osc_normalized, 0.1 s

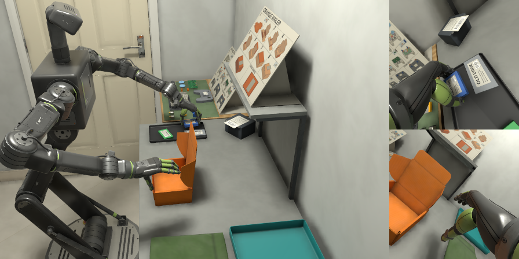R 406 -351 965, 49 18 -85, 80 29 52, 96, tips 15 -10 124, 21 104 125, 4 104 125, -13 105 122, -28 103 103. L 534 324 805, -1 0 -100, -99 -17 1, 71, tips 16 -7 124, 21 -95 127, 4 -92 125, -13 -92 122, -28 -103 103. Base. Camera 466 -1481 1850, 4 85 -52, 100 -6 -1

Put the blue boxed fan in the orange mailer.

[0.000, 0.000, 0.000, 0.000, 0.000, 0.000, -1.00, 0.000, 0.000, 0.000, 0.000, 0.000, 0.000, 0.000, 0.000, 0.000, 0.000, 0.000, 0.000, 0.000, 0.000, 0.000, -0.043, -0.081, 0.081, 0.000, -0.002, -0.065, -0.18, -0.006, 0.002, 0.002, 0.000, 0.000, 0.000, 0.000, 0.000, 0.000, 0.000, 0.000, 0.000, 0.000, -0.006, -0.004, 0.000, 0.000, 0.000]
